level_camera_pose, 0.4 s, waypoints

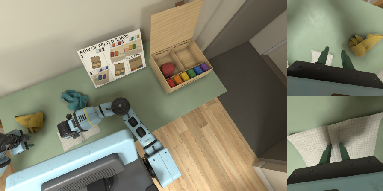R -324 1034 63, 0 100 0, 86 0 51, 27. L -540 911 0, 0 100 0, -50 0 86, 40. Base. Camera 1868, 10 95 30, 99 -10 0
R419758266500600500586500551027 L365728250500600500450500586040 B500500500

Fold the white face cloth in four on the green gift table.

R419759266501600499586500550022
